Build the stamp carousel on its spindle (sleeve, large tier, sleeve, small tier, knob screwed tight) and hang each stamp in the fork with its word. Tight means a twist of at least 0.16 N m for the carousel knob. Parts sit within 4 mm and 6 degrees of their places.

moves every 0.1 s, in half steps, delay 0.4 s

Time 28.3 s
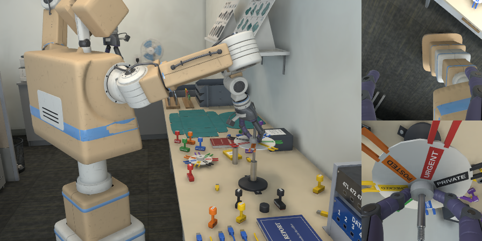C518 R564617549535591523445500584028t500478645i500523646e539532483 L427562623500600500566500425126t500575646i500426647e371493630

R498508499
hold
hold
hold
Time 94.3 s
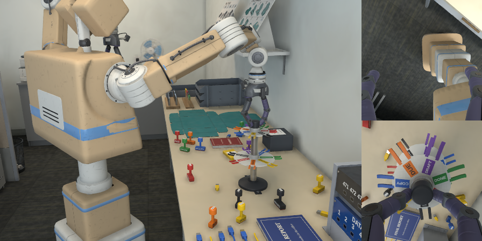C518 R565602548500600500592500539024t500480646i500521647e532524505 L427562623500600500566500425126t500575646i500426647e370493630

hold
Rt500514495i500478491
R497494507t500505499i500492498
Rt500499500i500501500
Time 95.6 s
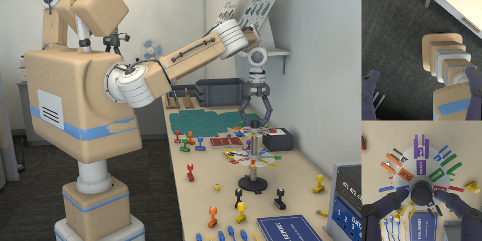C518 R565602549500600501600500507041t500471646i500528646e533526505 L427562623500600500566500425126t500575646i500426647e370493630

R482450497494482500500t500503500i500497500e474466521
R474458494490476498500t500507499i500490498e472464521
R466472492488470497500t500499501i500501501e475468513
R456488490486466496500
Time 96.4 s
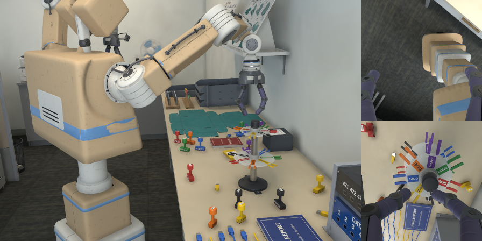C518 R561592548502600495598499522030t500476645i500523646e526515507 L427562623500600500566500425126t500575646i500426647e371493630

R448518489490466494500
R448518489490468494500
R453516489490470494500e485488511
R461514490492476494500e481484514
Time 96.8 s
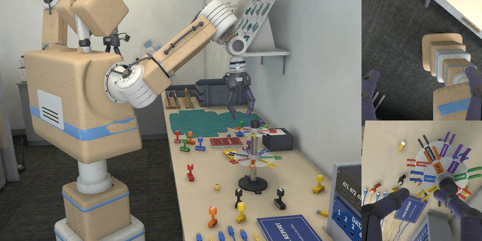C518 R552593546508599487590499544036t500473646i500526647e525512505 L427562623500600500566500425126t500575646i500426647e371493630

R471510492495482496500e485486511
R484504496498490499500
hold
hold
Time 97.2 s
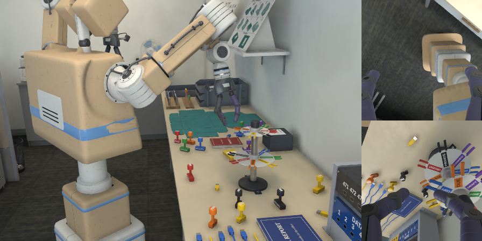C518 R540598543518597482574499567036t500473646i500526647e523510506 L427562623500600500566500425126t500575646i500426647e371493630

R499498497500500500500
hold
B501501508
B503502522
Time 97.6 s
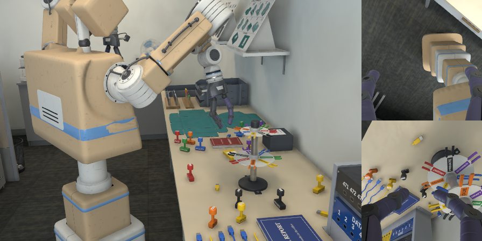C518 R537600542521596481568499573036t500473646i500526647e521508507 L427562623500600500566500425126t500575646i500426647e371493630

B505503538
B506504552
B508506563
R496496498 B509507570
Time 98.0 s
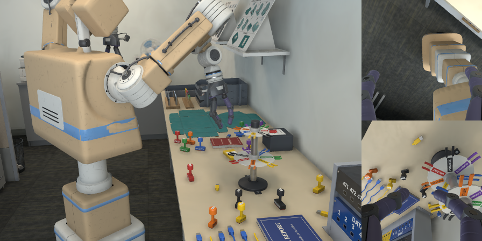C518 R537600543521596481568499574036t500473646i500526647e522508508 L426562623500600500566500425126t500575646i500426647e370493630

B509507573
B509507573
B509506568
B508505560
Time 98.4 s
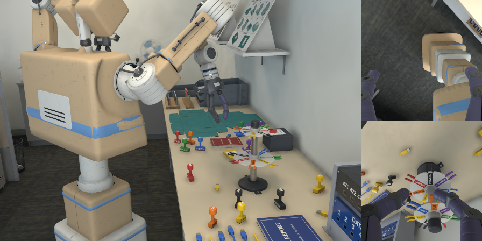C518 R535600559523596484559500581036t500473646i500526647e525508525 L417562626500600500575500433126t500575646i500426647e357493625

B506504547
B504503533
B502502517
B502500511
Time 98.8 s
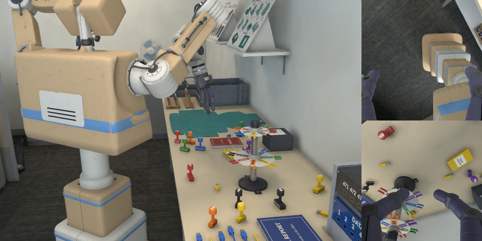C518 R527600591526596489538500592036t500473646i500526647e525508552 L395562629500600500588500452126t500575646i500426647e340493615

B504497517
B507495532
B510493546
B512491559
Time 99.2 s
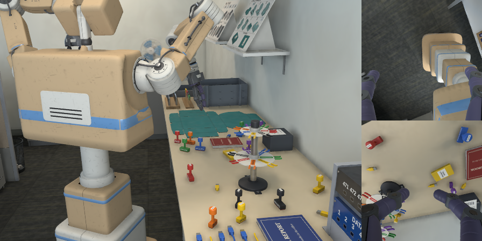C518 R521600604527596492529500596036t500473646i500526647e523508565 L386562628500600500592500462126t500575646i500426647e333493609

B514489568
B516489573
B516489573
B515490571
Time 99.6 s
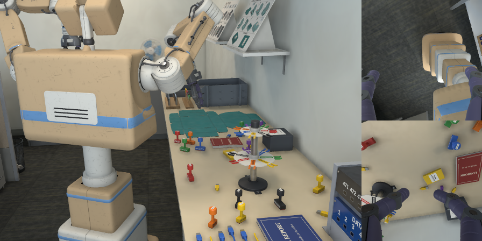C518 R518600614528596495520499598036t500473646i500526647e523508576 L382562627500600500595500470126t500575646i500426647e330493603

B514491564
B511492552
B508494540
B505496524
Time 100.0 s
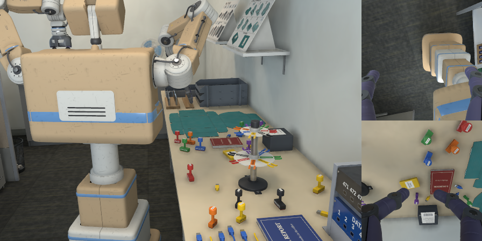C518 R508600637528596500500500600036t500473646i500526647e520508600 L372562622500600500599500490126t500575646i500426647e326493588

hold
hold
hold
hold
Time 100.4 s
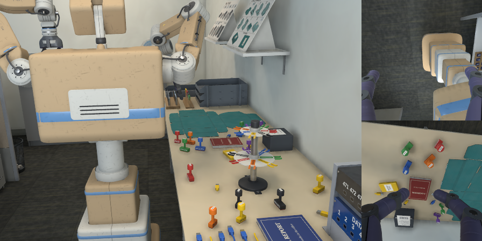C518 R496600653528596505484500599036t500473646i500526647e515508619 L365562617500600500600500506126t500575646i500426647e325493576

hold
R504518500501494498500
R510538502502490496500
R516562504501484492500
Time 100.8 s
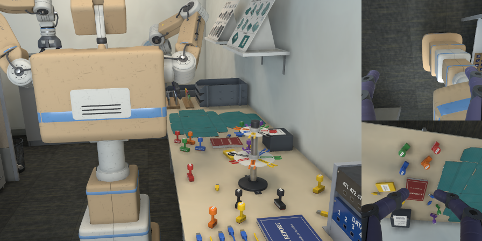C518 R495600654528596505483499599036t500473646i500526647e514508621 L364562616500600500600500507126t500575646i500426647e325493575

R517580505502478490500
R519592506504474491500
R521594507504474491500e499568539
R521594507504474491500e500576537
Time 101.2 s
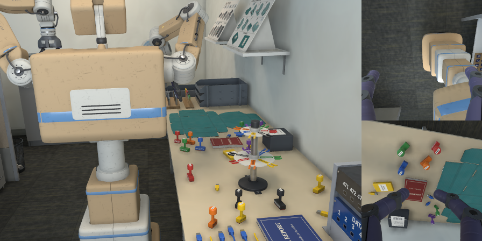C518 R496602655529596506480499598036t500473646i500526647e514510622 L364562616500600500600500507126t500575646i500426647e325493575

R521586507506476492500e507582531
R517570505505480493500e508572523
R513552501504486495500e500550515
R506526500503492497500
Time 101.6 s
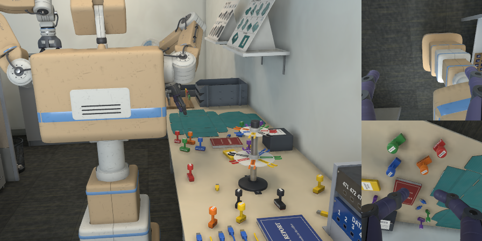C518 R500622657534593513463500593036t500473646i500526647e513522630 L364562616500600500600500507126t500575646i500426647e325493575

hold
hold
hold
hold
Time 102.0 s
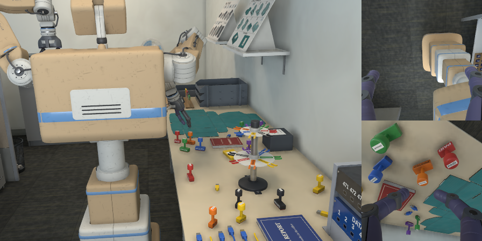C518 R504638659537591521450500587036t500473646i500526647e513536635 L365562616500600500600500507126t500575646i500426647e325493575

hold
R501498498
R500498500
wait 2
R501498498
hold
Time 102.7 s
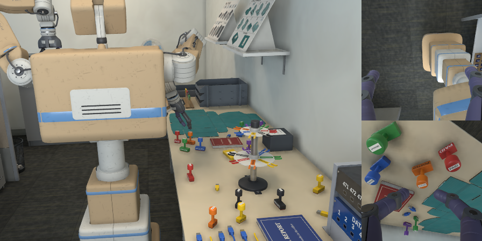C518 R504639659537590522449500586036t500473646i500526647e513537635 L364562616500600500600500507126t500575646i500426647e325493575

R503504499
R507512503
R513524505499498502500e521532502
R517534507e523542503
R517536507t500505500i500495500e518546503
R515530506e514538502
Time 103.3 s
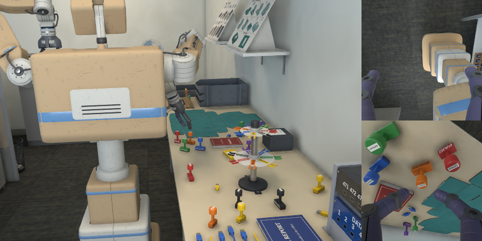C518 R504639659537590522449500586036t500473646i500526647e513537635 L364562616500600500600500507126t500575646i500426647e325493575

R510520502t500505500i500495500e513534501
Rt500505500i500495500
R501500498t500505500i500495500
Rt500505500i500495500
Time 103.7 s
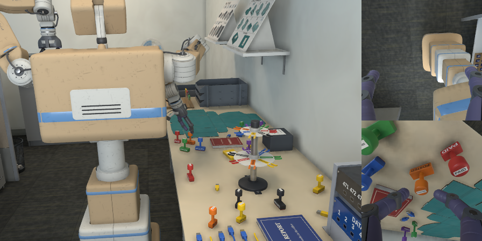C518 R507647661536591522448500586035t500474646i500525647e517544636 L365562616500600500600500507126t500575646i500426647e325493575

Rt500501500i500495500
Rt500503498i500495498
Rt500506497i500491496
R499492497t500510496i500487494
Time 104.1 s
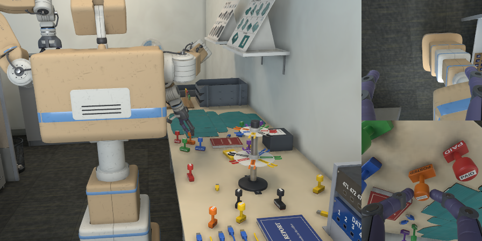C518 R508650662536591522448500586022t500481646i500519647e519548636 L365562616500600500600500507126t500575646i500426647e325493575

R497480497i500488495
R491464490500498500500
R484452480500496500500
R475446468500490500500
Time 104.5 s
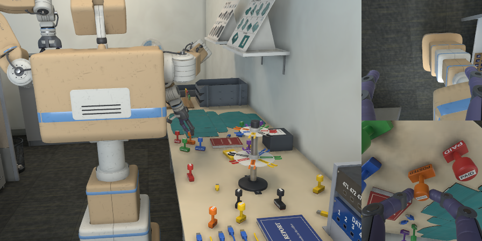C518 R508649662536591522448500586019t500482646i500517646e519548636 L365562616500600500600500507126t500575646i500426647e325493575

R462444456500486500500e473450497
R454444455499482497500e458438497
R449448468499478497500e452442495
R444448489498476499500e452442491
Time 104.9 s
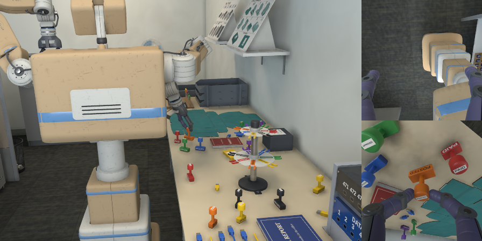C518 R506642659535591523446499584018t500482646i500517646e519544635 L365562616500600500600500507126t500575646i500426647e325493575

R444450515500478500500e457448489
R452458527500482500500e470464489
R460466529500486500500
R474478520499490502500
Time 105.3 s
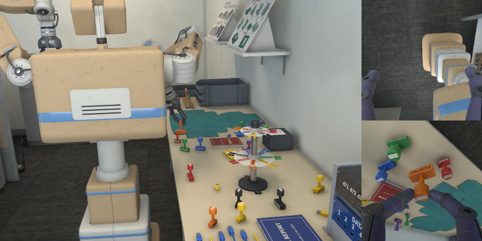C518 R496631652532591528434500576018t500482646i500517646e512533634 L364562616500600500600500507126t500575646i500426647e325493575

R488488508
hold
hold
hold
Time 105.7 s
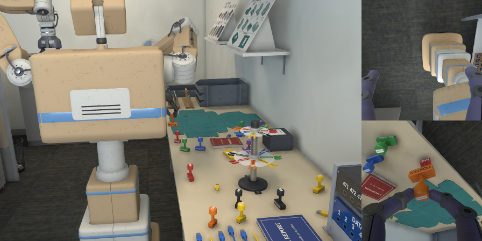C518 R486623657529591531426500567018t500482646i500517646e505524632 L364562616500600500600500507126t500575646i500426647e325493575

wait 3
R503498497
hold
hold
R501498498
B499500499
B492501491
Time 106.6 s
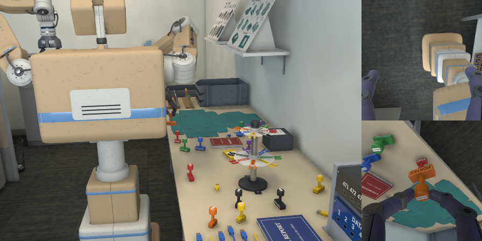C518 R485623658527591531425500566018t500482646i500517646e505524632 L364562616500600500600500507126t500575646i500426647e325493575

B478502475
B462504457
B450505443
B444506436
B444506436
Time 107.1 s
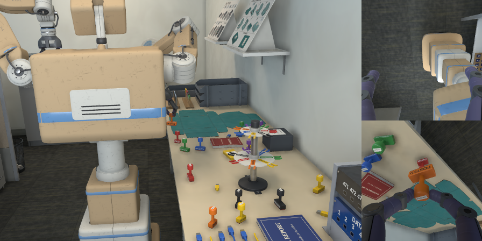C518 R486623657528591531426500567018t500482646i500517646e506524630 L365562616500600500600500506126t500575646i500426647e325493575

B448506441
B460505453
B474503470
B488500486
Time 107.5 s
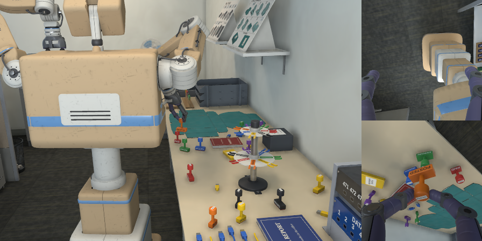C518 R498623632531591528435500576018t500482646i500517646e515524599 L372562607500600500600500493126t500575646i500426647e328493571

R500500504498500499500 B488497486
B477492472
B462488454
B453486442
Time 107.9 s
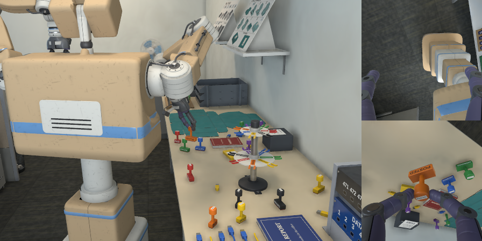C518 R508623601535591523447499585018t500482646i500517646e519524570 L380562596500600500598500478126t500575646i500426647e331493569

B447485436
B449485437
B454486444
B465489457
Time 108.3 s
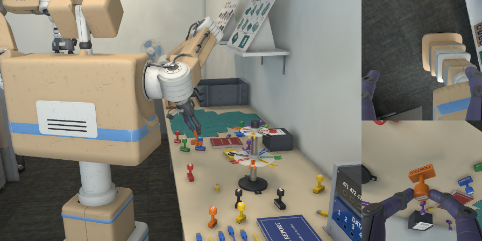C518 R513624590537591519453501588018t500482646i500517646e524524553 L385563594500600499596500472126t500575646i500426647e335493566

B480494476
hold
hold
hold
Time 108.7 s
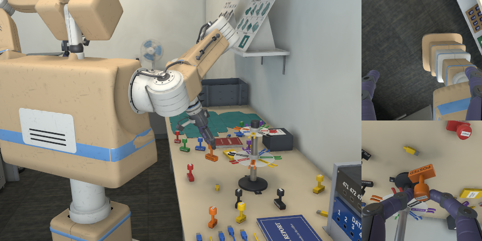C518 R526623545540591512471500596018t500482646i500517646e529524513 L401562573500600500588500453126t500575646i500426647e346493560

hold
hold
R499496493
hold
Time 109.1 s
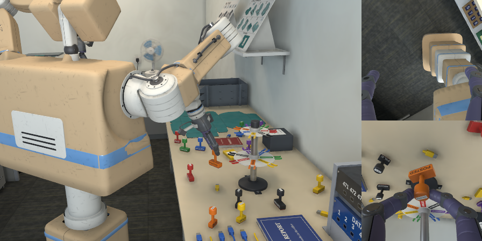C518 R527623536540591510475500597018t500482646i500517646e529524504 L404562570500600500586500450126t500575646i500426647e349493558

hold
hold
hold
R505498483500494500500
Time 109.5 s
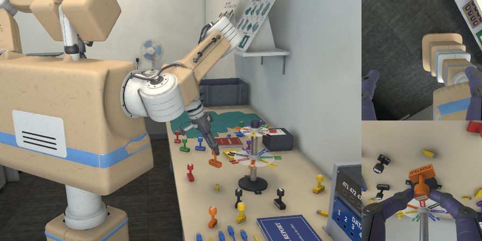C518 R527623536541591510475500597018t500482646i500517646e529524504 L404562569500600500586500450126t500575646i500426647e348493558

R512500466500486500500
R522504448500478500500
R529504436500472500500
R537504433500468500500
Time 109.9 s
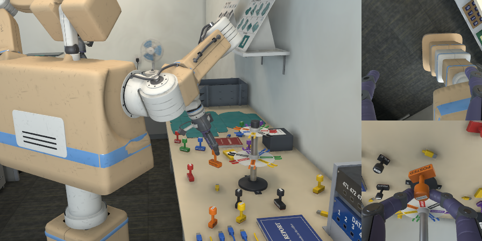C518 R527623536541591510475500597018t500482646i500517646e529524504 L404562570500600500586500450126t500575646i500426647e348493558

R543506440500466500500
R552506454500466500500
R562506472500466500500e577546378
R570504488500468500500e569568371
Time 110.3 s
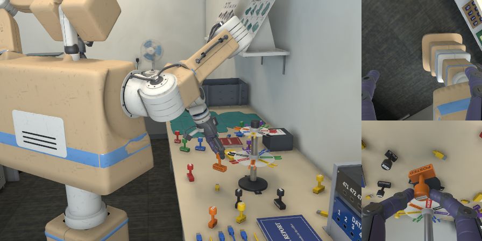C518 R531624527539591516461500592018t500482646i500517646e537524496 L404562570500600500586500450126t500575646i500426647e348493558

R571504495501468498500e551574378
R562502496501474498500e530560402
R545502497501482498500e513532434
R522498499501488498500e504514465
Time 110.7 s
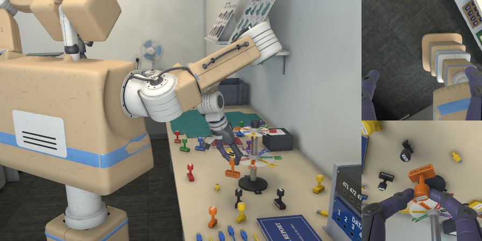C518 R542626518533591525440500580018t500482646i500517646e552529475 L404562570500600500586500450126t500575646i500426647e348493558

R506496500
hold
hold
hold
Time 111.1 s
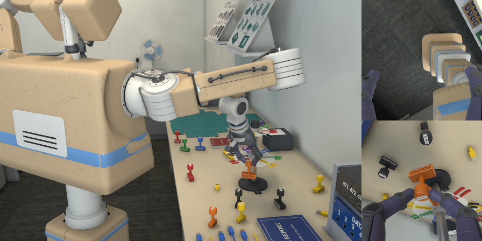C518 R555627518527591531426499568018t500482646i500517646e560541455 L404562569500600500586500450126t500575646i500426647e348493558

hold
R496496498
R494496500
hold
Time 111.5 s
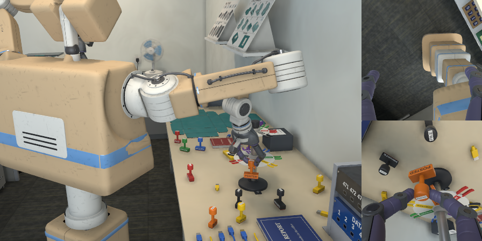C518 R556627518527591532425500566018t500482646i500517646e560541453 L404562569500600500586500450126t500575646i500426647e348494558

hold
hold
R500502504
R502506512
R503508519
